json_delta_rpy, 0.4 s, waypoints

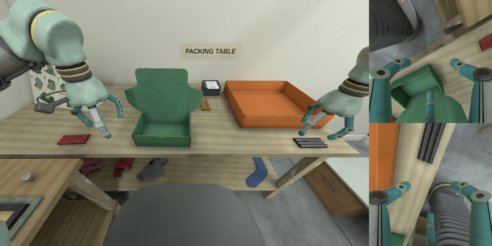R 426 -472 137, 0 2 -100, -98 17 0, 89, tips 0 -53 147, 46 26 147, -46 26 147. L 400 252 190, 0 0 -100, 0 100 0, 89, tips 0 52 147, 46 -26 147, -45 -26 147. Base. Head 0 42. Camera 108 -1 457, 74 0 -67, 0 -100 0

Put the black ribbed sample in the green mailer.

{"right": {"position": {"x": 10.4, "y": -110.0, "z": -8.7}, "rotation": {"roll": -1.3, "pitch": 0.3, "yaw": 10.3}, "thumb": {"thumb_x": 0.0, "thumb_y": -0.5, "thumb_z": -0.8}, "index": {"index_x": -0.1, "index_y": -0.3, "index_z": 0.0}, "middle": {"middle_x": -0.2, "middle_y": 0.2, "middle_z": 0.0}}, "left": {"position": {"x": -0.2, "y": -0.4, "z": 0.2}, "rotation": {"roll": 0.0, "pitch": -0.1, "yaw": 0.0}, "grip": 0.63, "thumb": {"thumb_x": 0.0, "thumb_y": -0.6, "thumb_z": 0.6}, "index": {"index_x": 0.3, "index_y": -0.1, "index_z": 0.0}, "middle": {"middle_x": 0.0, "middle_y": -0.1, "middle_z": 0.3}}, "base": {"forward": 0.1, "left": 0.0, "turn_left": 0.0}, "head": {"pan": 0.2, "tilt": 0.0}}
